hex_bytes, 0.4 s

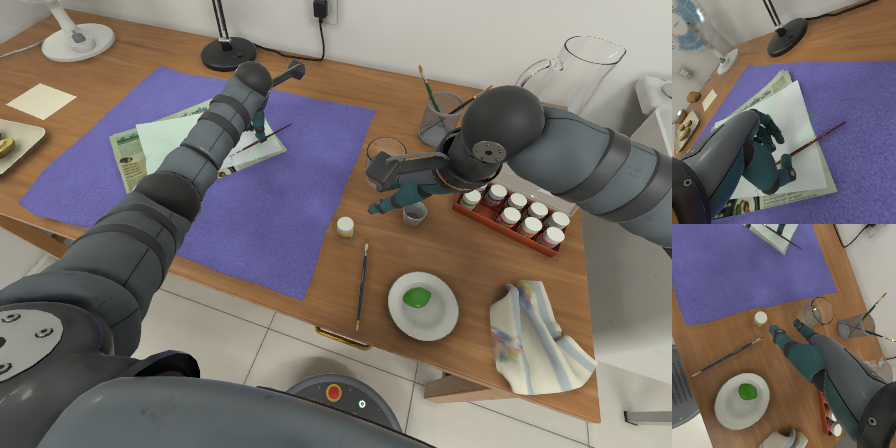R 123 396 232, 13 93 -34, -27 36 90, 48, tips 69 88 87, 35 146 93, 6 155 100, -23 148 93, -49 124 82. L -193 506 559, 1 100 -1, 64 -1 -77, 8, tips 18 -30 107, 18 -64 108, 6 -44 75, -9 -40 66, -21 -39 60. Camera 1280, 0 85 52, 100 0 0

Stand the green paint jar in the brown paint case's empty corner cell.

8008008008008008008038008008008008008008008008008008008008008008007EB808892800800800E8E800800800800800800800800800800800800800800800
